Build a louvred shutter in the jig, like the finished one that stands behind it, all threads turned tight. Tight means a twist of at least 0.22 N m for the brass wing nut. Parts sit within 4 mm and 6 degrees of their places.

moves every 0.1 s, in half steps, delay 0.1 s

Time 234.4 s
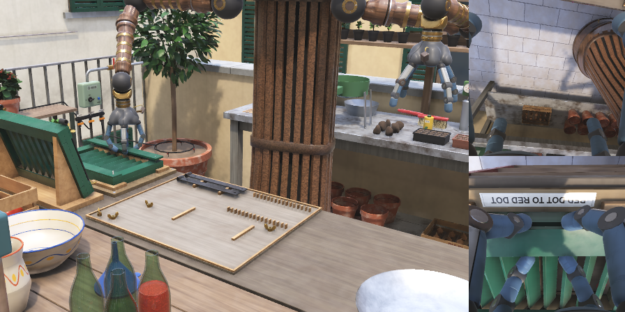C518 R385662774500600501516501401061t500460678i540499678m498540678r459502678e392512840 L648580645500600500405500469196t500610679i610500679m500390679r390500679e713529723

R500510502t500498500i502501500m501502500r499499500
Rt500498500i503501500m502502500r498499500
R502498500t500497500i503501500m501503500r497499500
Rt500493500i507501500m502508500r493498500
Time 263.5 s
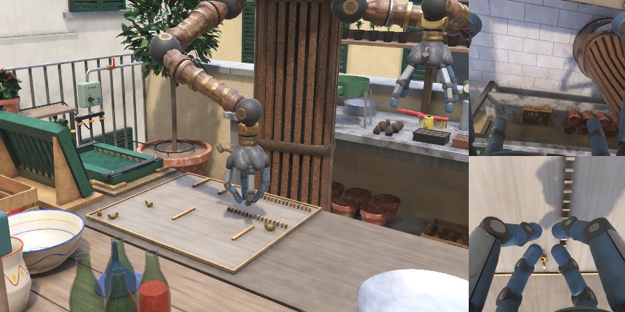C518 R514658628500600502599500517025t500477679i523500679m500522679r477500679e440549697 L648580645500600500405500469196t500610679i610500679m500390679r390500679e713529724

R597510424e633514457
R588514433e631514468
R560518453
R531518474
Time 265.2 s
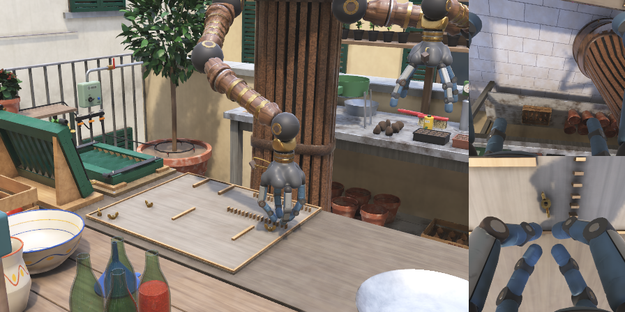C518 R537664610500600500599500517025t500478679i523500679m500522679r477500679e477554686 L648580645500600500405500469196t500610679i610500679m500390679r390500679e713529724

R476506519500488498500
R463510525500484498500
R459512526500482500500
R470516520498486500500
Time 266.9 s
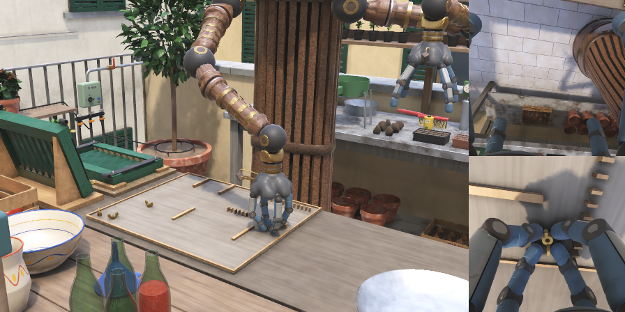C518 R529675615500600499595500530020t500480679i521500679m500520679r479500679e470559690 L648580645500600500405500469196t500610679i610500679m500390679r390500679e713529724

Rt500504500i495500500m500495500r506500499
Rt500504500i495500500m500495500r506500499
Rt500504500i495501500m500495500r505500500
Rt500501500i498500499m500497499r502500499
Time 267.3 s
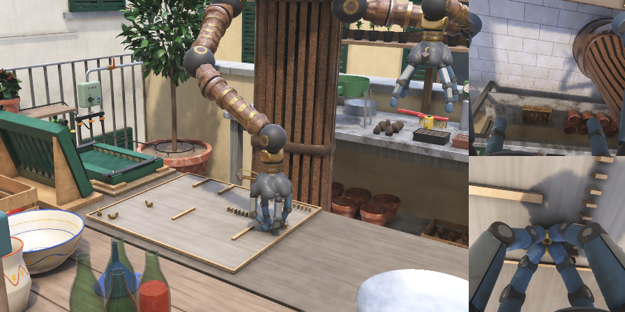C518 R529675615500600500595500530012t500484679i517500679m500516680r484500679e470559690 L648580645500600500405500469196t500610679i610500679m500390679r390500679e713529724

Rt500504497i494500496m500493495r506500496
hold
R496498503m500494496
R499480504t500503498
R495458509
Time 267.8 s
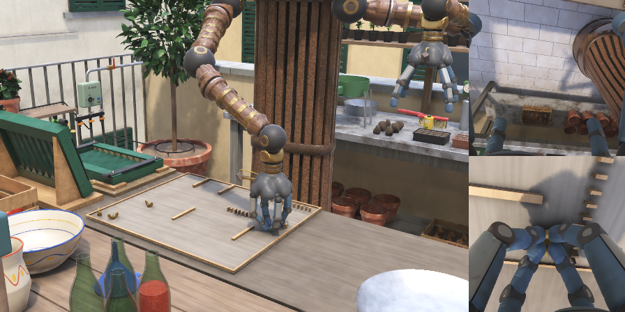C518 R529675615500600500595500530011t500485678i516500678m500515678r485500678e470559690 L648580645500600500405500469196t500610679i610500679m500390679r390500679e713529724

R476438530
R455430557e409462513
R434440580502502500500e391464527
R421458598502504500500e385474542
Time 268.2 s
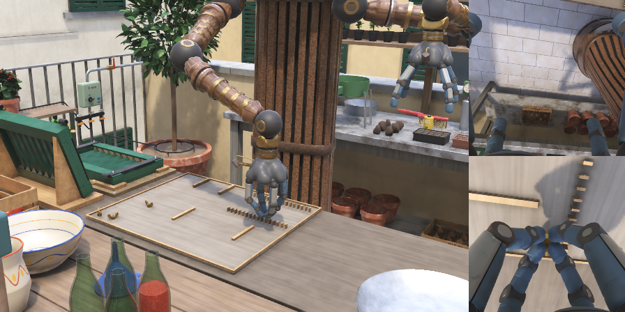C518 R524663621500600499595500530011t500484678i516499678m500515678r485500678e456552691 L648580645500600500405500469196t500610679i610500679m500390679r390500679e713529724

R416466605502504500500e384478554
R416466605e393478559
R416468605504502499500e400476564
R416470605504504499500e405474570
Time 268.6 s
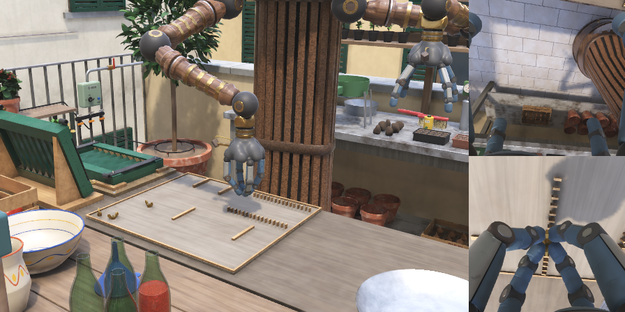C518 R509655640500600498596500528011t500484678i516499678m500515678r485500678e429546703 L648580645500600500405500469196t500610679i610500679m500390679r390500679e713529724

R416472607e410474577
R416474605502502502500e415474582
R414478605502504502500e421474588
R414482607e424472595
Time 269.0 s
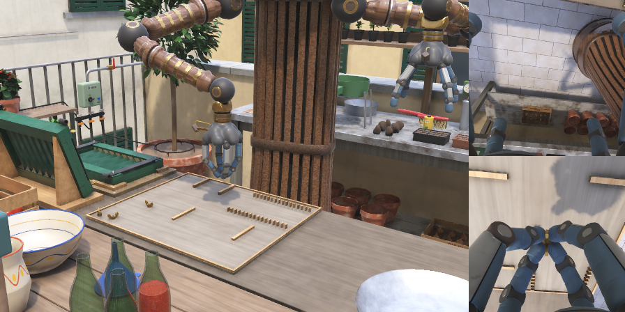C518 R488648665500600498597500526011t500484678i516499678m500515678r485500678e407540721 L648580645500600500405500469196t500610679i610500679m500390679r390500679e713529724

R414484607504502499500e431468600
R414488607502504500500e436466608
R414492607502504500500e443464613
R414496607
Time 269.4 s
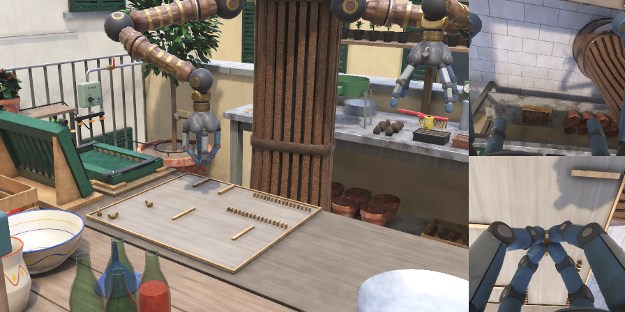C518 R472645686500600499597500523011t500484678i516499678m500515678r485500678e391533745 L648580645500600500405500469196t500610679i610500679m500390679r390500679e713529724

R414498607502502500500
R414500607502504500500
R414502607502504502500
R414506607
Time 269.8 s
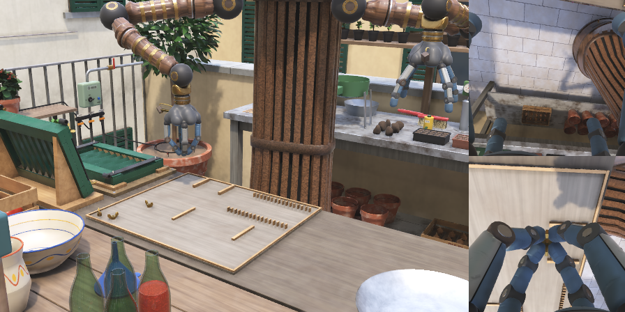C518 R451644712501600499598500521011t500484678i516499678m500515678r485500678e381525774 L648580645500600500405500469196t500610679i610500679m500390679r390500679e713529724

R416506607502504500500
R417506602
R424512595500502500500e511452597
R433520584500502502500
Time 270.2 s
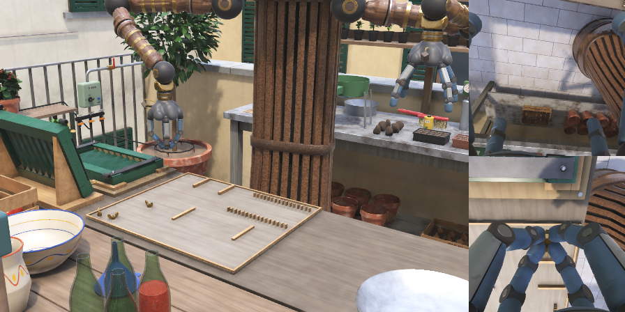C518 R432645735500600500598500518011t500484678i516499678m500515678r485500678e380514803 L648580645500600500405500469196t500610679i610500679m500390679r390500679e713529724

R457528552
R481532523
R495522507
R500506502
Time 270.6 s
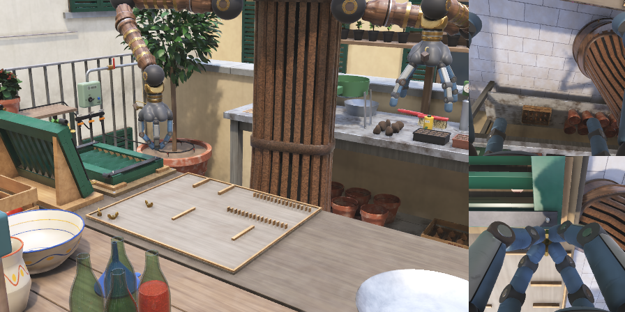C518 R422651748500600500598500518011t500484678i516499678m500515678r485500678e382511814 L648580645500600500405500469196t500610679i610500679m500390679r390500679e713529723

R500498502500502500500i494499497m500495498
hold
hold
R497510506e504524518 Le500498498
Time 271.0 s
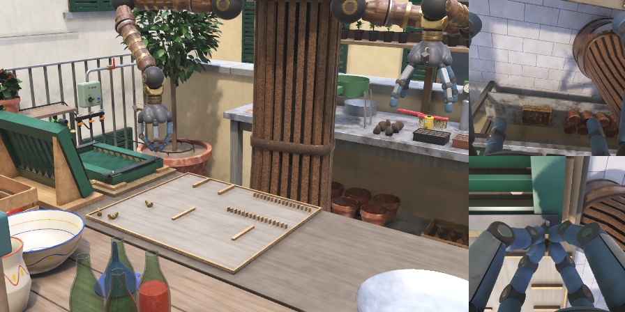C518 R422652748500600500599500517011t500484678i516499678m500515679r485500678e383512815 L648580645500600500405500469196t500610679i610500679m500390679r390500679e713529723

R493522509e509544537
R493522509e508536525
R497518506e503522510
R499516504
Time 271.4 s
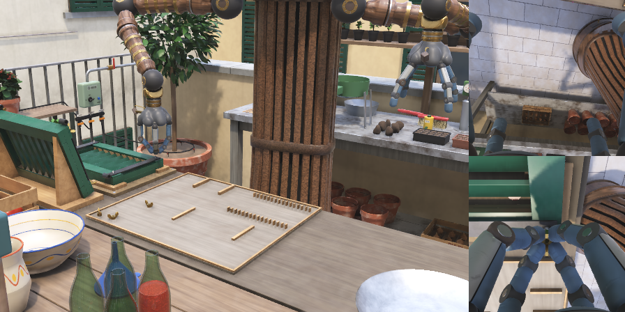C518 R421655749500600500599500517011t500484678i516499678m500515679r485500678e384518820 L648580645500600500405500469196t500610679i610500679m500390679r390500679e713529723

R500512502
hold
R500500502
hold
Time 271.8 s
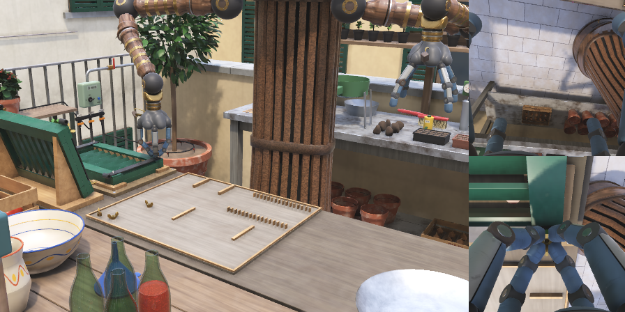C518 R420658749500600500599500517011t500484678i516499678m500515679r485500678e384521820 L648580645500600500405500469196t500610679i610500679m500390679r390500679e713529723

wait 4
R500500502
hold
hold
R500502502
R500504502500508500500
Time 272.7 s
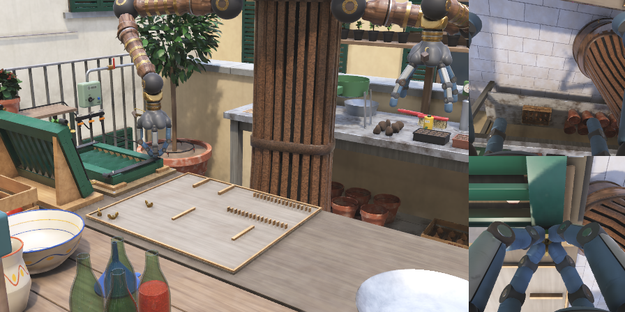C518 R420659749500600500599500517011t500484678i516499678m500515679r485500678e384521820 L648580645500600500405500469196t500610679i610500679m500390679r390500679e713529723

R502504502500546500500
R500502502500588500500
R500500502500606500500i495502498r504499498
R501500504500610500500
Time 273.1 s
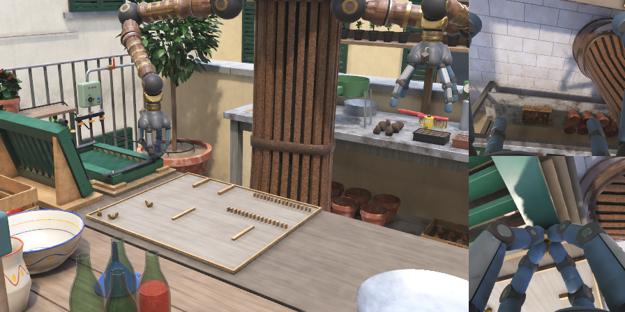C518 R420659749500600500598500482011t500484678i516498678m501515679r485500678e387528827 L648580645500600500405500469196t500610679i610500679m500390679r390500679e713529723

R500502502500610500500
R500502502500602500500
R500500502500564500500
hold
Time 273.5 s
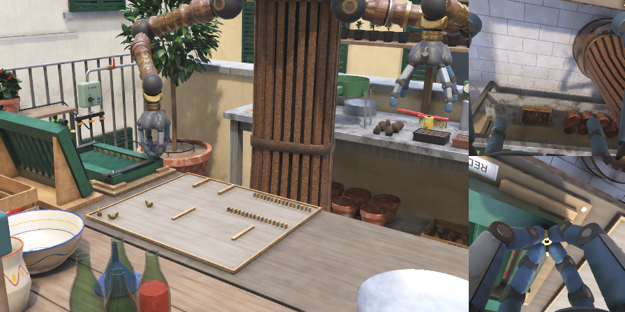C518 R420659749501600500550499413011t500484678i515499679m500515679r485500678e398546842 L648580645500600500405500469196t500610679i610500679m500390679r390500679e713529723

hold
hold
R502500502t500502499i498500499m499497499r503499499e497498496
R502500502498500500500t500501500i499500500m499500500r500501500e491486493
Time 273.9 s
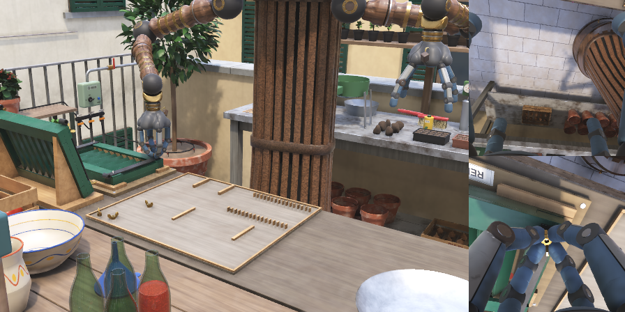C518 R420659749501600500547500412011t500484678i515499679m500515679r485500678e399548843 L648580645500600500405500469196t500610679i610500679m500390679r390500679e713529723

R502500500t500499500i501500500m500501500r499500500e487480492
R502498500496500499500t500498500i502500500m500502500r498500500e489478491
R502498500495500497500t500498500i503500500m500503500r498500500e489476495
R504496497494500497500t500497500i503500500m500504500r497500500e492476497
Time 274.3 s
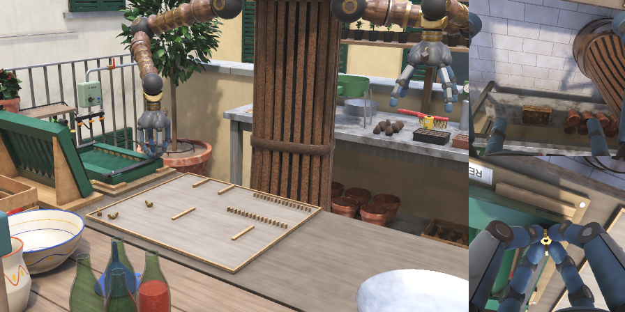C518 R420659749501600498547498412015t500482679i517499679m500516679r483500679e397544841 L647580645500600500405500469196t500610679i610500679m500390679r390500679e713529723

R504494497491500495500t500491499i509501500m500510500r491500500e494474501
R504492497491500495500t500484499i514501500m500514500r486500500e494474501
R504492497493500495500t500482498i515501500m500515500r482501499e494476499
R502494498494500497500t500490500r488501500e494476497
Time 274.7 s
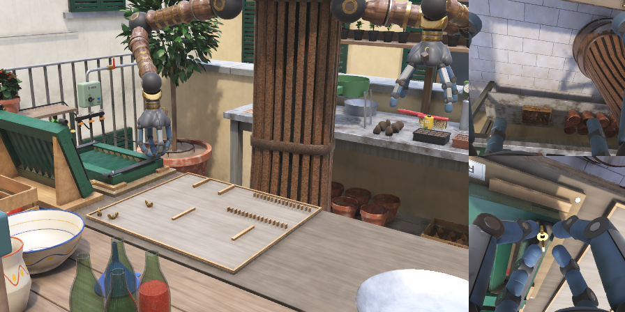C518 R421658748504600492547491412038t500469678i527500679m500527679r473499678e395538841 L648580645500600500405500469196t500610679i610500679m500390679r390500679e713529723

R502496498494500497500t500499500r494500500e494478497
R504496497494502497500t500503501r499500501e494480499
R520496499495504497500
R536498497498504498500
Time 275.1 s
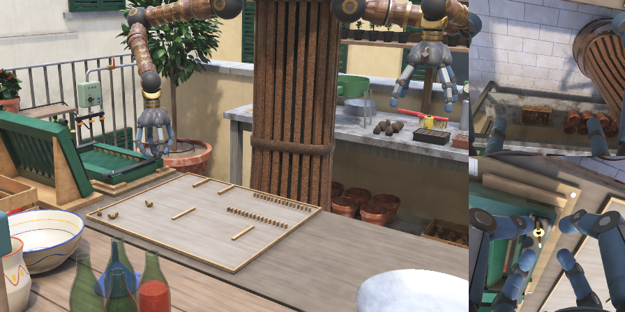C518 R422657746506599488545487412050t500465678i534500679m500534679r465500679e394534841 L648580645500600500405500469196t500610679i610500679m500390679r390500679e713529723

R536500485500506500500
R526500470500508500500t500502500
R506500459500506500500
R486500458500506500500t500504499
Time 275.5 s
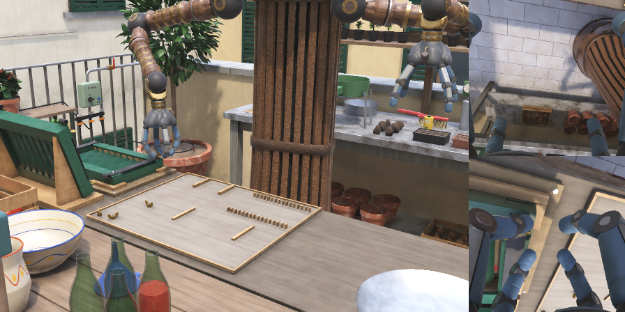C518 R428657742506599488541486410053t500462680i535500679m500535679r465500679e394539839 L648580645500600500405500469196t500610679i610500679m500390679r390500679e713529723

R466500472500506500500
R454500492498506500500t500504499
R456500514498506500500t500503499
R464500535500506500500
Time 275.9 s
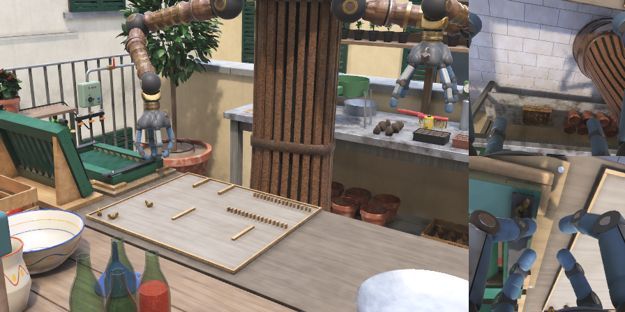C518 R422657737506599487536486408046t500469678i535500679m500535679r465500679e393540835 L648580645500600500405500469196t500610679i610500679m500390679r390500679e713529723

R486500544498506502500t500497501
R508502545498506502500t500495502e510478527
R527502533500506500500t500493502e496476501
R538500513502506500500t500493502e495498495
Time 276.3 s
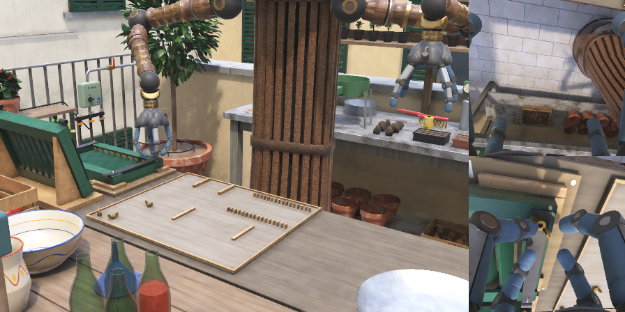C518 R420657745504599486532486406046t500469678i535500679m500535679r465500679e395536842 L648580645500600500405500469196t500610679i610500679m500390679r390500679e713529723

R541500490500506500500e498522488
R533500473500506500500t500498501e497532478
R513500462500506498500t500501500
R492500459500506498500
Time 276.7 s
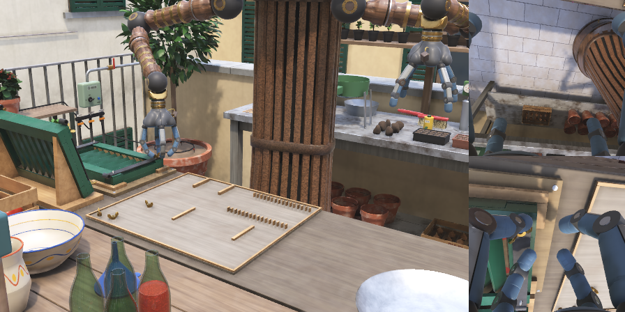C518 R427657742504599487528486405055t500460680i535500679m500535679r465500679e394538839 L648580645500600500405500469196t500610679i610500679m500390679r390500679e713529723

R472500470500506500500t500505499
R456500486500506502500
R448500507498506502500t500504499
R457502528498506500500t500503499
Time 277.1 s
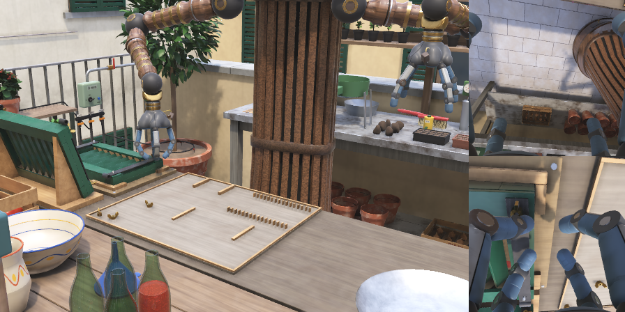C518 R422657737504599487523486404050t500465679i535500679m500535679r465500679e392540834 L648580645500600500405500469196t500610679i610500679m500390679r390500679e713529723

R477502541500506502500
R500502546500506502500t500496501
R523502537498506500500t500494502e509488521
R537500521500506500500t500494502e494484497
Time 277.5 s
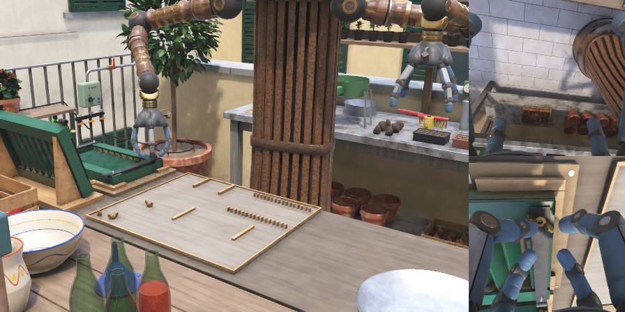C518 R418657743503599487519486403045t500470677i535500679m500535679r465500679e395537841 L648580645500600500405500469196t500610679i610500679m500390679r390500679e713529723

R540500498500506500500t500494502e491504481
R535500477500506500500e493524477
R519500463500506500500e492530469
R498500458500506500500t500502499e491526465
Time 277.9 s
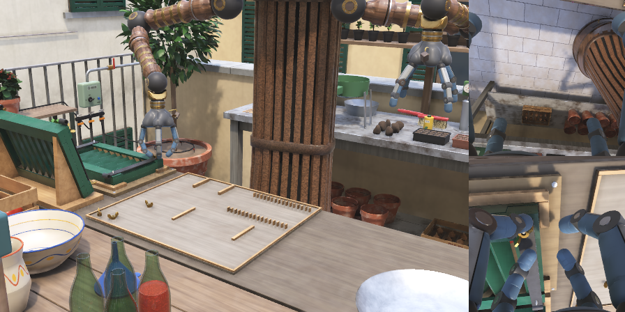C518 R425657742502599486513486402054t500461680i535500679m500535679r465500679e394537840 L647580645500600500405500469196t500610679i610500679m500390679r390500679e713529723

R477500467500506498500t500504499
R461500481500506500500t500506498
R454500502500506502500t500506498
R455500522498506500500
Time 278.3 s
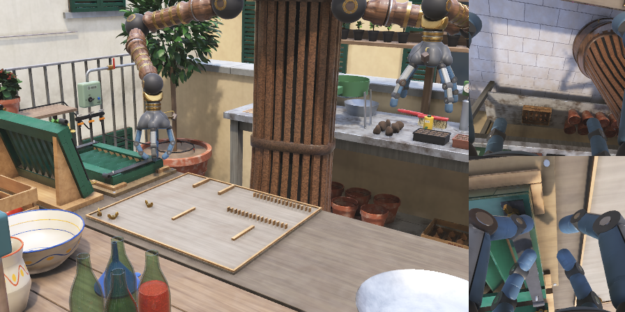C518 R421658736502599487508486401051t500464679i535500679m500535679r465500679e392540834 L648580645500600500405500469196t500610679i610500679m500390679r390500679e713529723

R469500539498506500500
R492502547500506502500
R516502540500506502500t500495502e507486519
R534502528500506500500t500493503e494480499
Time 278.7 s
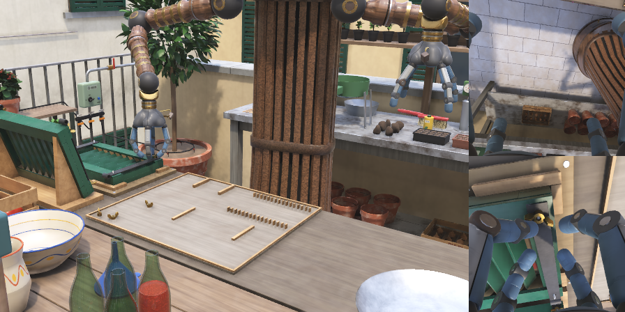C518 R417657743501599486503486401044t500471676i535500679m500535679r465500679e395537841 L648580645500600500405500469196t500610679i610500679m500390679r390500679e713529723

R541500506500506500500t500493503e494500489
R540500484500506500500t500495502
R524500466500506500500
R504500459500506500500
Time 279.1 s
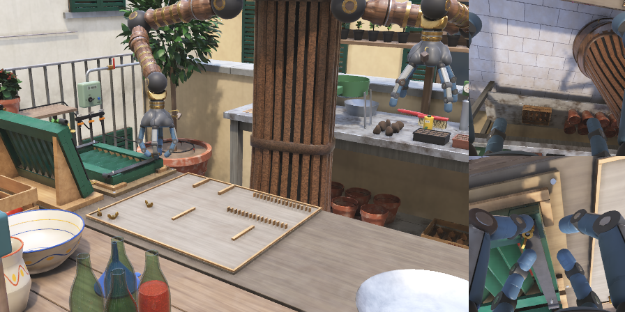C518 R424658743500599486499486401053t500462680i535500679m500535679r465500679e394537840 L647580645500600500405500469196t500610679i610500679m500390679r390500679e713528723

R483500464500506498500t500503499
R464500475500506500500t500505499
R455500496500506500500t500505498
R452500519500506502500t500505499
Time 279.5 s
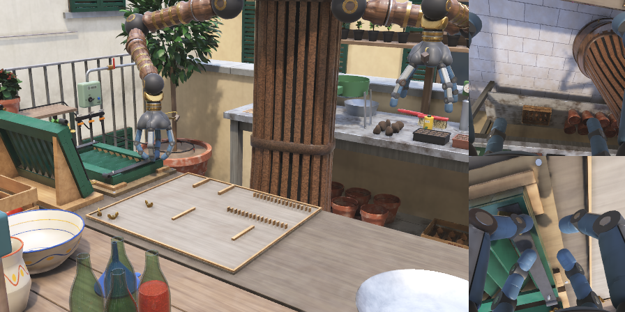C518 R420658736500599486494486401052t500463680i535500679m500535679r465500679e392540834 L648580645500600500405500469196t500610679i610500679m500390679r390500679e713529723

R467500537498506502500t500504499
R482502545498506502500
R492502533t500496501
Rt500493502
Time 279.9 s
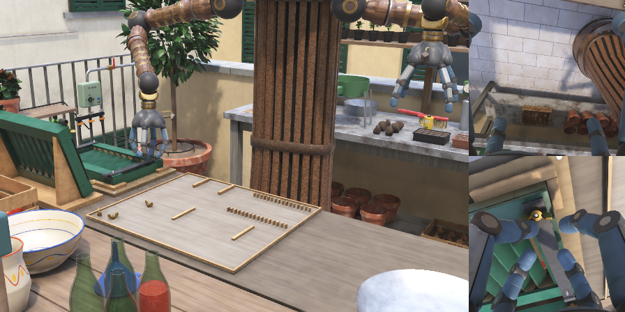C518 R415658742499599486489486402043t500472677i535500679m500535679r465500679e395537840 L648580645500600500405500469196t500610679i610500679m500390679r390500679e713529723

Rt500492502
Rt500492502
Rt500493502
Rt500494502
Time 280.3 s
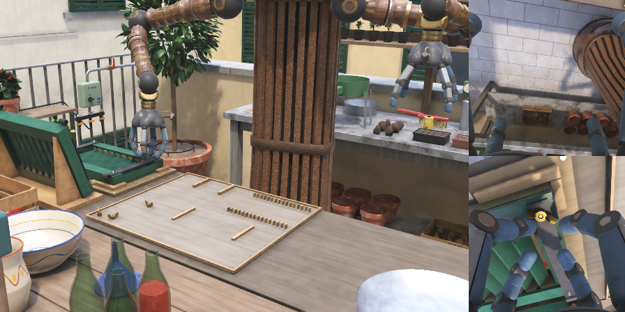C518 R414658743499599486489486402048t500467678i535500679m500535679r465500679e395537841 L647580645500600500405500469196t500610679i610500679m500390679r390500679e713529723

Rt500494502
Rt500495502
R503496504t500503501i495500500m500495500r505500500
R502490502t500512500i489500500m500489500r511500500
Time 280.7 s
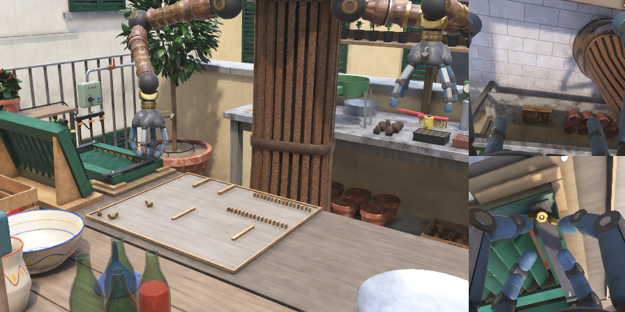C518 R414658743498599486489486402052t500463679i535500679m500535679r465500679e395537841 L648580645500600500405500469196t500610679i610500679m500390679r390500679e713529723

R500484502t500514499i489500500m500489500r512500500
R500478502t500508497i492500497m500492497r509500497
R500472500t500515492i479500489m500479489r521500489
R502468498t500501500i499500500m500499500r501500500
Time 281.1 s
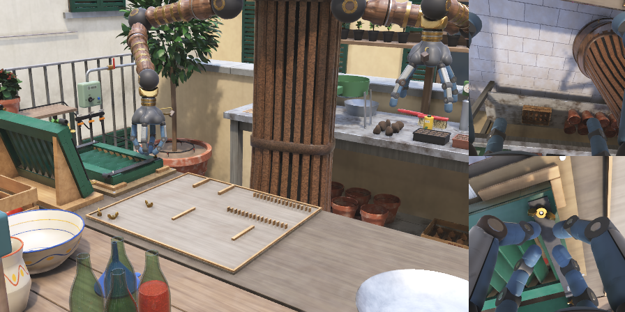C518 R415654743498599486489486402028t500475678i523500677m500523678r477500678e395534842 L648580645500600500405500469196t500610679i610500679m500390679r390500679e713529723

R501468480t500503499i495500498m500495498r505500498
R502476443502500500500t500507496i490500494m500489494r511500494
R506484412504500499500t500517490i476500485m500476485r524500485e460516403
R506492396504498499500t500513493i482500489m500482489r518500489e460520388
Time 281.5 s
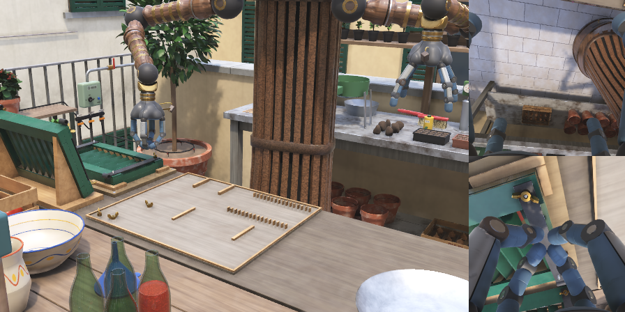C518 R415648735499599487489487401007t500484673i512500672m500512672r489500672e392532837 L648580645500600500405500469196t500610679i610500679m500390679r390500679e713529723

R508492394504498499500t500505498i491501495m500491495r509501495e468522387
R508492396504500499500t500489506i513501507m501513507r487501507e474518388
R504494398t500491505i510500506m501509506r490500506e483516389
R502496399502500500500t500492505i513500507m501512506r487500506
